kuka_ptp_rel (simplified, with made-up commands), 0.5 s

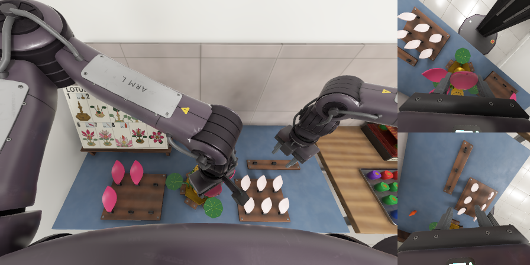R joints 124 66 -135 123 -72 4 21, 383 -302 229, 0 0 -100, -86 -51 0, 52. L joints 108 5 -103 122 -69 10 60, 269 -39 253, -4 -1 -100, -54 84 1, 58. Torso joints 831. Base. Head 0 54. Camera 127 -4 740, 58 0 -81, 0 -100 0

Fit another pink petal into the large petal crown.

R: PTP_REL {A1 0.22, A2 0.24, A3 0.01, A4 0.16, A5 -0.20, A6 0.03, A7 -0.06}
L: PTP_REL {A1 -2.56, A2 -3.21, A3 -3.67, A4 -2.81, A5 2.48, A6 -3.55, A7 -4.62}
L: GRIP(48.3)
SET_torso({t1 -0.9})
